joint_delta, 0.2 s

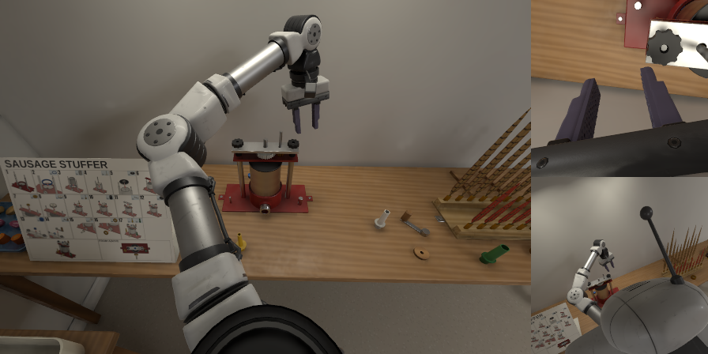R joints -33 102 73 79 72 103 113, 789 -108 286, -5 -17 -98, -27 95 -15, 41. Torso joints 601. Base. Camera 251 1 615, 71 1 -70, 1 -100 0

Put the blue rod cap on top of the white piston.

R467485515472500488423500 B500500500
